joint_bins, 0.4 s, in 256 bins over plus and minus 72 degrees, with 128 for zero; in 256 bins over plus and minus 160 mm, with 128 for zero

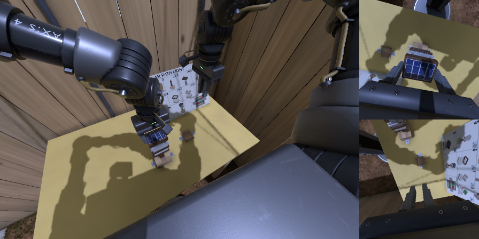R joints 138 37 -119 121 -73 32 -107, 439 -271 332, 0 0 -100, 99 10 0, 18. L joints 126 -9 -111 111 -53 24 -144, 383 -45 234, 1 0 -100, -9 100 0, 75. Torso joints 790. Base. Camera 120 -32 631, 58 -25 -77, -40 -92 0

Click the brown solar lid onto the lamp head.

128 128 128 128 128 128 128 41 127 127 127 128 128 126 129 151 128 128 128 128
